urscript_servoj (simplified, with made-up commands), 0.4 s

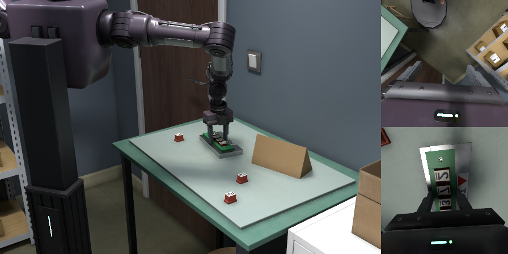R joints 58 85 -94 100 -55 -9 -118, 338 -462 47, 0 -1 -100, 64 -77 1, 53. L joints -9 135 30 129 -69 43 153, 365 252 408, 0 0 -100, 0 100 0, 110. Torso joints 920. Base. Camera -1293 -891 797, 88 29 -38, 31 -95 -2
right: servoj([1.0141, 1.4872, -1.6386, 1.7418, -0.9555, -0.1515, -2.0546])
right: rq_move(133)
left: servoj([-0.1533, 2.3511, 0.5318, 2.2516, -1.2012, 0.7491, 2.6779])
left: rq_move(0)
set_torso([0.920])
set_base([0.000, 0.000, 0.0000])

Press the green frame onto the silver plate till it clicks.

right: servoj([1.0158, 1.4890, -1.6360, 1.7386, -0.9605, -0.1373, -2.0582])
right: rq_move(93)
left: servoj([-0.1530, 2.3484, 0.5299, 2.2543, -1.2012, 0.7465, 2.6784])
set_base([0.000, 0.000, -0.0002])
